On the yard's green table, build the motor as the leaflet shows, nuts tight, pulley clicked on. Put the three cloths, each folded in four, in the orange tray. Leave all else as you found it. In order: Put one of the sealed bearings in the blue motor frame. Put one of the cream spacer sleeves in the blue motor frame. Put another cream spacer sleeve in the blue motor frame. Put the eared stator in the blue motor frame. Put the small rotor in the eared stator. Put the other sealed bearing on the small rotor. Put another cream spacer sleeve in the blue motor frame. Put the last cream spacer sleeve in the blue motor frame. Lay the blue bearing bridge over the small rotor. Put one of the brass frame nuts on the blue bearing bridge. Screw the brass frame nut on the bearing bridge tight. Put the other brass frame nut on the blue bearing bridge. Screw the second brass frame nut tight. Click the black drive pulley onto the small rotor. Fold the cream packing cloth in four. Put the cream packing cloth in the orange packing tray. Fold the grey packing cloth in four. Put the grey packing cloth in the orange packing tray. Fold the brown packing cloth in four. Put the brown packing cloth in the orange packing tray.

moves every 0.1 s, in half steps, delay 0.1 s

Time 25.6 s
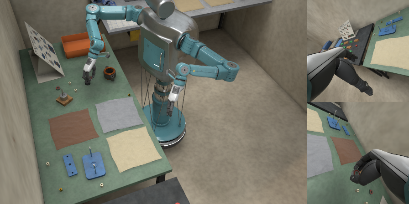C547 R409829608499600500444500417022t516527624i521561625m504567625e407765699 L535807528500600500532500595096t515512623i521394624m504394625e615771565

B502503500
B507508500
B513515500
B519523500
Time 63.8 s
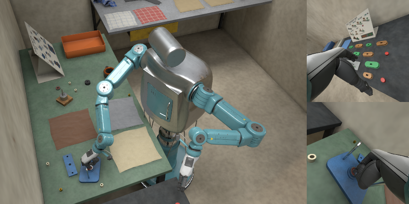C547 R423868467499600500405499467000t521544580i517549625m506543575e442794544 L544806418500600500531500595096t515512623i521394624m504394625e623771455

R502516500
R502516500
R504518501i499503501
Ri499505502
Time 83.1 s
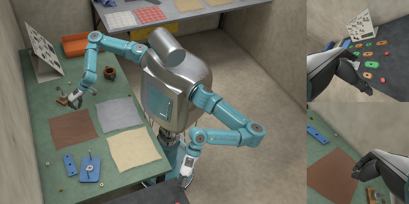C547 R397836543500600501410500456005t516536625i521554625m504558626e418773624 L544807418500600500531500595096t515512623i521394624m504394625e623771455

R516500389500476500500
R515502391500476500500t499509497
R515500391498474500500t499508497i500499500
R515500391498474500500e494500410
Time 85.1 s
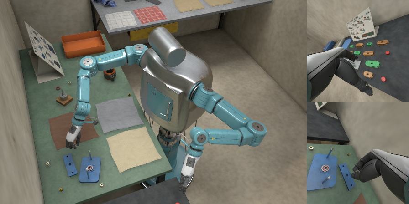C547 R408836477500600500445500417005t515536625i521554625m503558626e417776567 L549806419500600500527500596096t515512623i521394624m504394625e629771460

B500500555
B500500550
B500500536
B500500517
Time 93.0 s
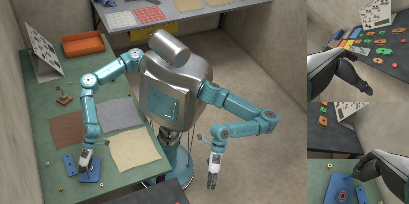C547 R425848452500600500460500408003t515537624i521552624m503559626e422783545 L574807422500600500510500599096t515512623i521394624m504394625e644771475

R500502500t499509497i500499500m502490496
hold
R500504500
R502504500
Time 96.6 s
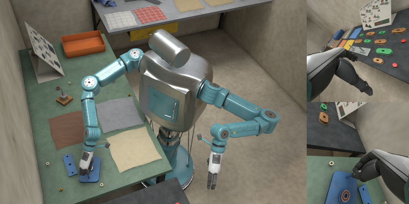C547 R425854452500600500460500408003t515537624i521553625m503559626e423786544 L574807422500600500510500599096t515512623i521394624m504394625e644771475

R500504500
R500504500t498510497i500498499
R500504500
R500504500t498509497
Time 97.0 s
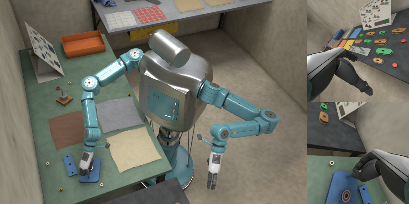C547 R425855452500600500460500408003t515537624i521553625m503559626e423787544 L574807422500600500510500599096t515512623i521394624m504394625e644771475

R500504500
R502504500
R502504500
R500504500
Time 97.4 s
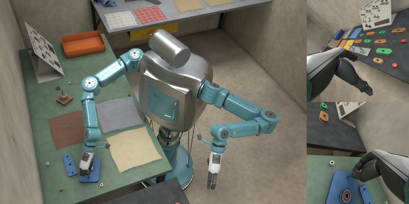C547 R425856452500600500460500408003t515537624i521552625m503559626e423787544 L574807422500600500510500599096t515512623i521394624m504394625e644771475

R500504500
R500504502
R500504502
R500504500
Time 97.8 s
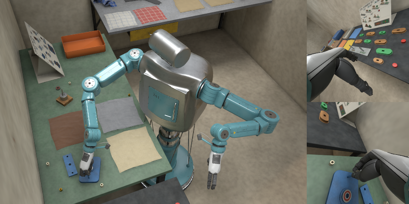C547 R425857452500600500460500408003t515537624i521552625m503559626e423788544 L574807422500600500510500599096t515512623i521394624m504394625e644771475

R502504500
R502504500
hold
R500504500t498511496i499497499m502489495
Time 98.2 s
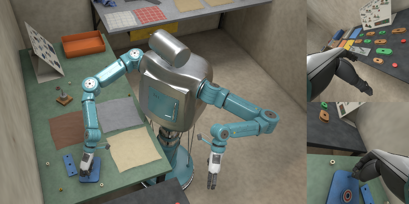C547 R425858452500600500460500408003t515537624i521552625m503559626e424788544 L574807422500600500510500599096t515512623i521394624m504394625e644771475

Rt498512496
R500504500
Ri500498499
R500504500t498510497i500499500m500491496
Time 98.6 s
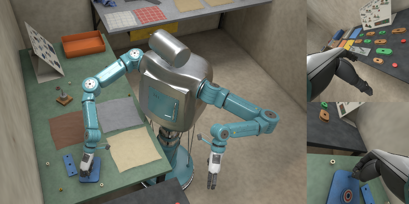C547 R425858452500600500460500408004t515537624i521552624m505559626e424788544 L574807422500600500510500599096t515512623i521394624m504394625e644771475

R500504500
R502504500t499510497
Rm500490495
R500504502
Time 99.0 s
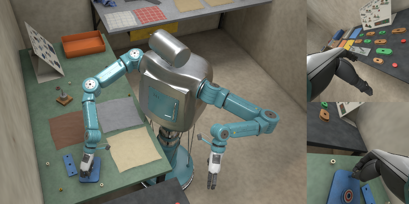C547 R425859452500600500460500408004t515537625i521552625m504559626e424789543 L574807422500600500510500599096t515512623i521394624m504394625e644771475

hold
R500504500t499511496i500498499m502489495
R500504500
R500504500
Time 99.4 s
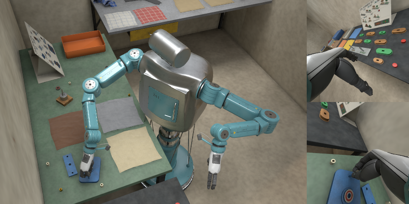C547 R425860452500600500460500408004t515537624i521552625m504559626e424789543 L574807422500600500510500599096t515512623i521394624m504394625e644771475

R502504500t499510496i500499499m500490495
R502504500
R500504500
R500504500t499510497
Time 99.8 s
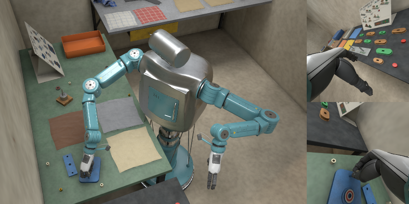C547 R425861452500600500460500408004t515537624i521552624m503559626e425790543 L574807422500600500510500599096t515512623i521394624m504394625e644771475

R500504500
R500504500
hold
R500504502
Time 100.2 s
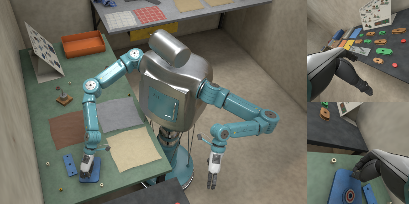C547 R425861452500600500460500408004t515537624i521552624m503559625e425790543 L574807422500600500510500599096t515512623i521394624m504394625e644771475

hold
R500504500
R500504500
hold
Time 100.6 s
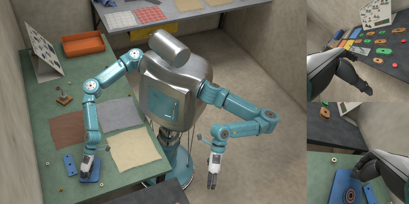C547 R425862452500600500460500408003t515537624i521553624m503559626e425791543 L574807422500600500510500599096t515512623i521394624m504394625e644771475

R500504500
hold
R502504500
hold
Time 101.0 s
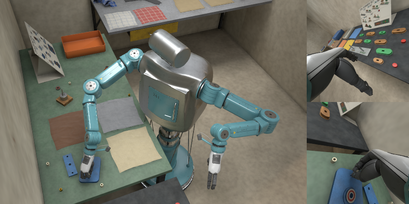C547 R425863452500600500460500408003t515537624i521553624m503559626e425791543 L574807422500600500510500599096t515512623i521394624m504394625e644771475

R500504500
R500504500t499511496i500498499m501489495
R500504500
R502504500
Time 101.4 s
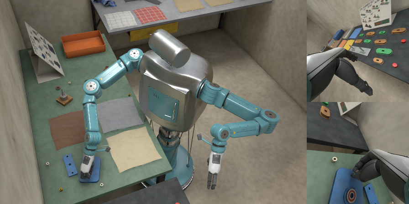C547 R425864452500600500460500408003t515537624i521552624m503559626e425791543 L574807422500600500510500599096t515512623i521394624m504394625e644771475

R502504500t498511496
R500504500
R500504500
R500504500
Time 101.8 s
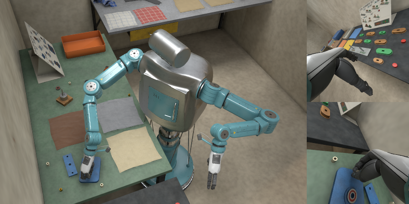C547 R425864452500600500460500408003t516537624i521552624m503559626e426792543 L574807422500600500510500599096t515512623i521394624m504394625e644771475

R500504500
R500504500
hold
hold
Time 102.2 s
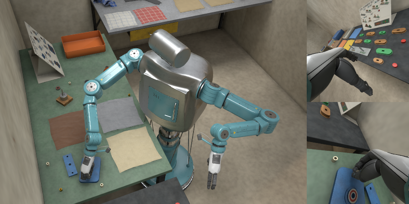C547 R425865452500600500460500408003t516537624i521552624m503559626e426792543 L574807422500600500510500599096t515512623i521394624m504394625e644771475

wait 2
Rt499507498m501493497
Rt500502499i500499500m500498499
Rt500499500i500501500m500501500
Rt500499500i500502500m500501500
Rt500498500i500503500m500502500
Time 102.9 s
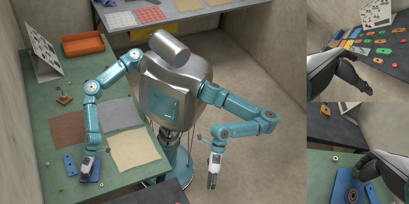C547 R425865452500600500460500408005t516536624i521553624m503560626e426792543 L574807422500600500510500599096t515512623i521394624m504394625e644771475

Rt500498500i500503500m500502500
Rt500493500i500509501m500506500
Rt500490500i500513501m501509499
Rm501506499
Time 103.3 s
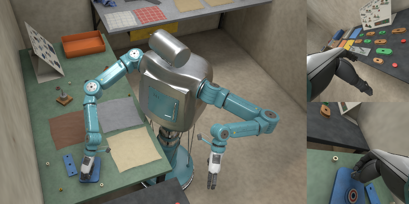C547 R425865452500600500460500408016t516532624i521560625m503565626e426792543 L574807422500600500510500599096t515512623i521394624m504394625e644771475

hold
Ri500503500
hold
hold
hold
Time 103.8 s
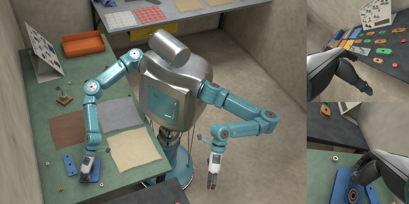C547 R425865452500600500460500408029t515525624i521569625m504569625e426792543 L574807422500600500510500599096t515512623i521394624m504394625e644771475

R500490500
R500480500
R500466500
R502458500
R500444500
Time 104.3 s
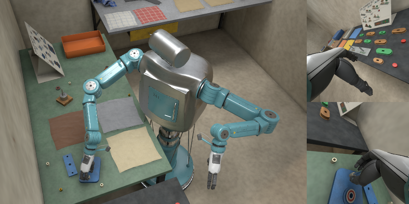C547 R425861452500600500460500408029t515525624i521569625m504569625e425791543 L574807422500600500510500599096t515512623i521394624m504394625e644771475

R500436502
R501432506500504500500
R500436514500510500500e484462514
R501446522500512500500
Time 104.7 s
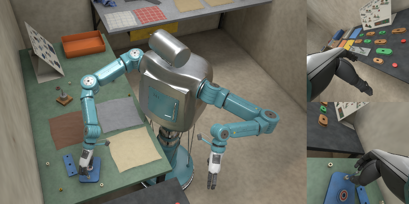C547 R425848453499600500459500409029t515525624i521569625m504569625e422785545 L574807422500600500510500599096t515512623i521394624m504394625e644771475

R500458526500512498500
R500472524500508498500
R499482518502506500500
R498492510
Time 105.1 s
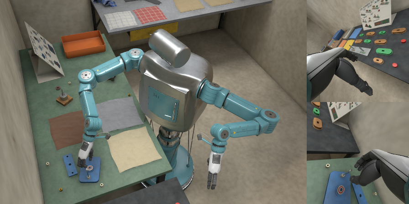C547 R425839458500600500451500413029t515525624i521569625m504569625e418779550 L574807422500600500510500599096t515512623i521394624m504394625e644771475

R500496502
hold
hold
R505502495
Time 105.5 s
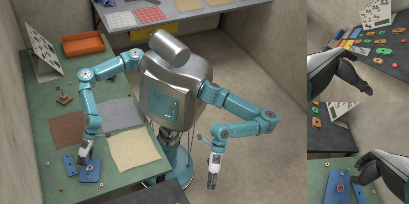C547 R425838459500600500450500413029t515525624i521569625m504569625e418778550 L574807422500600500510500599096t515512623i521394624m504394625e644771475

R512502490500498500500
R517502484500496500500
R521504481500494500500
R528504476500492500500
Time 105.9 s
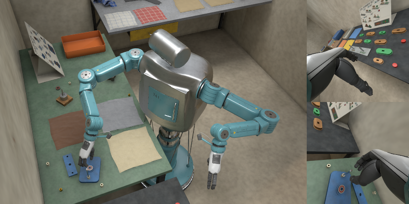C547 R427838457500600500452500412029t515525624i521569625m504569625e419779548 L574807422500600500510500599096t515512623i521394624m504394625e644771475

R533504471498490500500
R538508464498488498500
R540512462500486500500e526502464
R540520462500486500500
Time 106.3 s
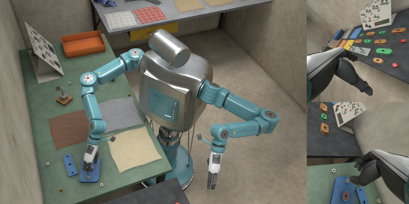C547 R435839450501600500459500409029t515525624i521569625m504569625e424780541 L574807422500600500510500599096t515512623i521394624m504394625e644771475

R538530466500488500500
R530542474500490500500
R521552481500490500500
R510558489
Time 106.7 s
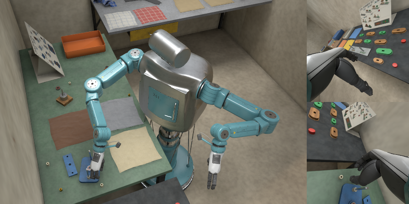C547 R441845444500600500467500406029t515525624i521569625m504569625e429783536 L574807422500600500510500599096t515512623i521394624m504394625e644771475

R505560497498498500500
R502556500
R500550500
R498540500e513514494
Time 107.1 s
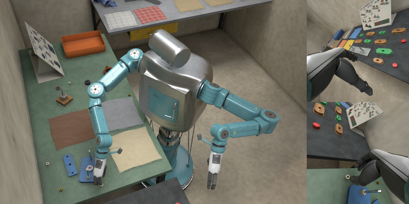C547 R443858442501600500469500405029t515525624i521569625m504569625e433790534 L574807422500600500510500599096t515512623i521394624m504394625e644771475

R500532500
R500524500
R500518500
R500508498
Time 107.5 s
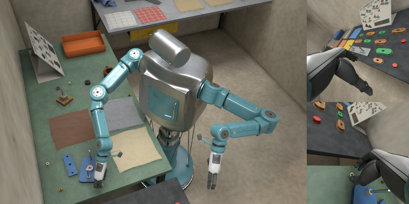C547 R443865442500600500469500405029t515525624i521569625m504569625e435793533 L574807422500600500510500599096t515512623i521394624m504394625e644771475

hold
hold
hold
R500504500
R502510500
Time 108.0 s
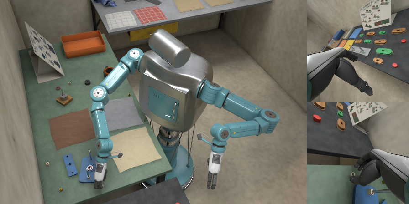C547 R443866442500600500469500405029t515525624i521569625m504569625e436794533 L574807422500600500510500599096t515512623i521394624m504394625e644771475

R504516503
R504520503
R502522500
R500518500
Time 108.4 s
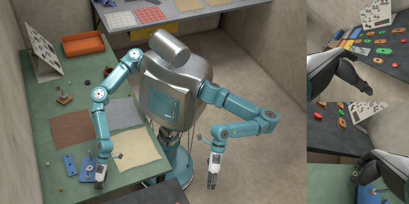C547 R444869442500600500469500405029t515525624i521569625m504569625e437796533 L574807422500600500510500599096t515512623i521394624m504394625e644771475

R500514500
R500510500
R500506500
R500502500
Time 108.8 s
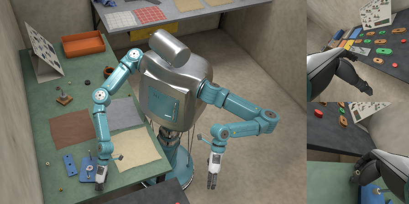C547 R444872442500600500469500405029t515525624i521569625m504569625e438798533 L574807422500600500510500599096t515512623i521394624m504394625e644771475

hold
hold
Rt500505500i500496500m500496500
hold
Ri500496500m500496500
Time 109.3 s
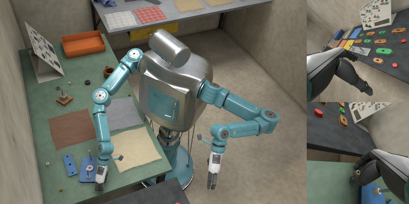C547 R444873442500600500469500405025t516527624i521567625m504567625e438798533 L574807422500600500510500599096t515512623i521394624m504394625e644771475

Rt500504500i500496500m500496500
Ri500496500m500496500
Rt499503500i500496500m500496500
Rt499504500i500496500m500496500
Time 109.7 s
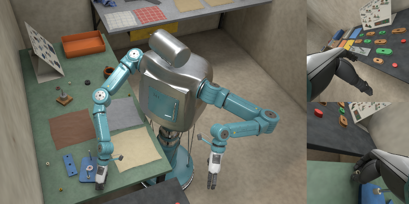C547 R444873442500600500469500405016t516531624i521562625m504562625e438798533 L574807422500600500510500599096t515512623i521394624m504394625e644771475

Ri500496500m500496500
Rt500504500i500496500m500495500
Rt500499500i500496500m500501500
Ri500496500m500501500
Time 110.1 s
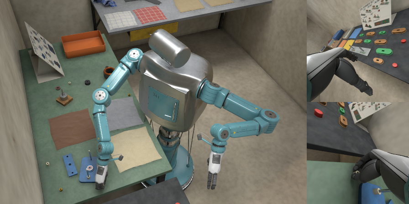C547 R444872442500600500469500405009t515534625i521558625m504559626e438798533 L574807422500600500510500599096t515512623i521394624m504394625e644771475

Ri500495500
Ri500495500
Rt500503500i500499500m500499500
Rt501508498i499497498m500497499
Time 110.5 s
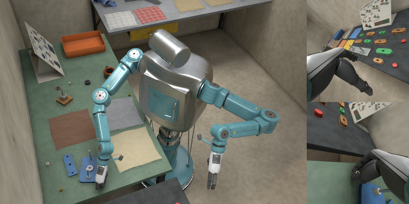C547 R444873442500600500469500405008t515533624i521552625m504560626e438798533 L574807422500600500510500599096t515512623i521394624m504394625e644771475

Rt501513496i499495497m500495498
Rt501513496i499494497m500494498
hold
Rt500509497m501493497
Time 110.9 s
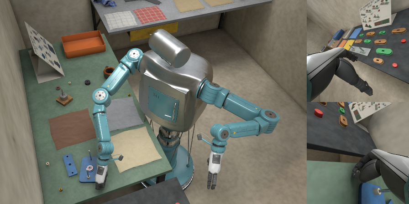C547 R444873442500600500469500405001t516538623i521549623m503560626e438798533 L574807422500600500510500599096t515512623i521394624m504394625e644771475

Rm501492497
Ri500497499
R500496500
R500488500
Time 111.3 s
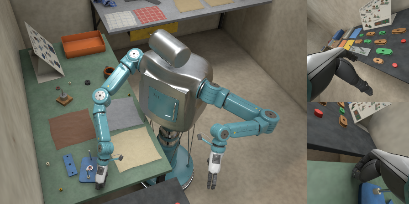C547 R444872442500600500469500405002t516538623i521549623m504560626e438798533 L574807422500600500510500599096t515512623i521394624m504394625e644771475

R500476500
R500466500
R500458500
R498448500
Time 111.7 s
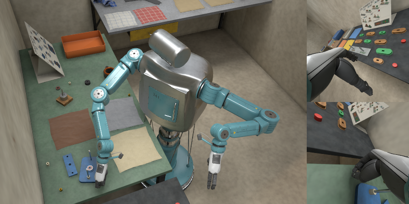C547 R444865442500600499469500405002t516538623i521549624m504560626e435794534 L574807422500600500510500599096t515512623i521394624m504394625e644771475

R500436500e479462503
R500426500e479454503
R500422502
R497418504502504500500
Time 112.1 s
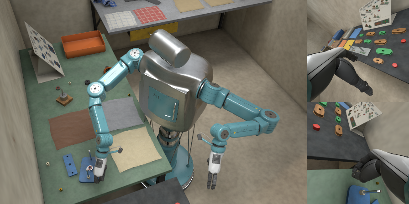C547 R444851442500600499469499405002t516538623i521549624m504560626e431786535 L574807422500600500510500599096t515512623i521394624m504394625e644771475

R494424513502506500500t499509497i499496498m501492496
R485436530500506500500
R476454549500508500500
R470476564500508500500e455480554
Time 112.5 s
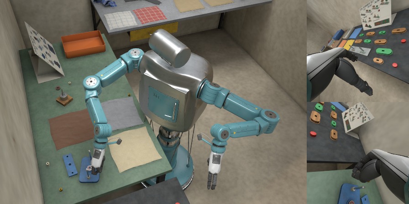C547 R441837448500600500464500407001t516537624i520548623m504560626e424779540 L574807422500600500510500599096t515512623i521394624m504394625e644771475

R466492572502508498500e456486562
R464502573502508498500e459494564
R464502571500506500500e463494567
R466504574500506500500t499505499i501500501m500493497
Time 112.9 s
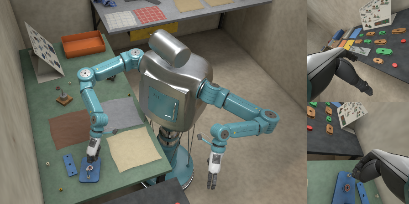C547 R433836464500600500459500409002t515537624i520548623m504560626e415777554 L574807422500600500510500599096t515512623i521394624m504394625e644771475

R467502568502506500500
R470504562502506500500
R476502551502506500500t499507498
R481502544t499508497i499498499m500492497
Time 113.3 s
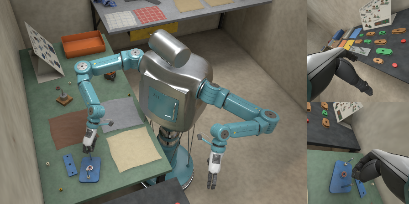C547 R427836477500600500455500411002t515537624i521549624m504559626e411777567 L574807422500600500510500599096t515512623i521394624m504394625e644771475

R484502534500504498500
R488502524
R494502515502502500500t499508498
R497500506t499509498
